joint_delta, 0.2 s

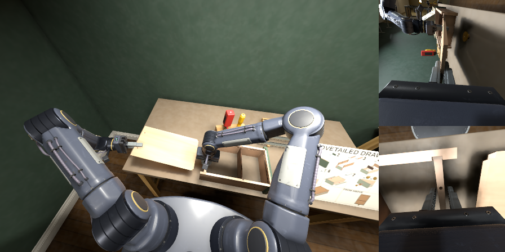R joints 4 64 36 110 -75 54 86, 388 -21 851, 0 0 -100, 2 100 0, 26. L joints 49 52 -8 87 46 93 -70, 386 338 933, 21 -96 -17, 0 17 -99, 6. Torso joints 575. Base. Camera 48 15 1583, 62 11 -78, 17 -99 0

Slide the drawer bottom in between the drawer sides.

R499472521504534519479514 L502503502498501505499494 B500500500
